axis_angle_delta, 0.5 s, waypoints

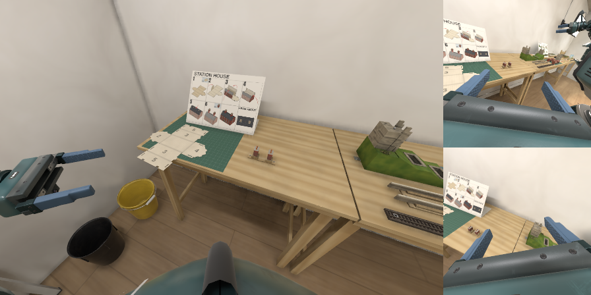R 304 -410 419, 95 -13 -29, 1 -90 44, 110. L 335 277 219, 39 -92 -7, -92 -40 2, 110. Base. Head 0 39. Camera 115 -1 457, 78 -1 -63, -1 -100 0

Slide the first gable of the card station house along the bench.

right position: 0.0 0.0 -10.1
left position: 0.0 0.0 -10.1
